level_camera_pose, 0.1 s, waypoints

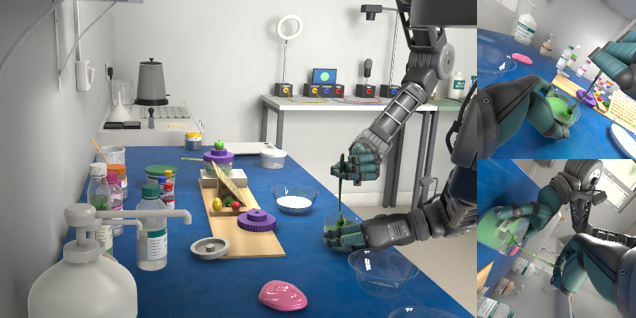R 214 280 976, -85 4 -52, 51 -7 -85, 0, tips 18 39 105, 20 50 107, 7 45 63, -10 43 56. L 238 408 966, -59 46 67, 75 2 66, 71, tips 15 -6 124, 24 -91 125, 6 -92 125, -10 -43 56. Base. Camera 433, 1 25 97, 100 -3 0
R554570494415504448551493415000t500500500i500500500m500500500r500500500 L560602492441546567575502566071t500500500i500500500m500500500r500500500 B500500500

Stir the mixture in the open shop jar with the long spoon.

R552570486414504449551493414000t502515491i503487491 L560602491441546567575502566056t502466495i499518500m499516498
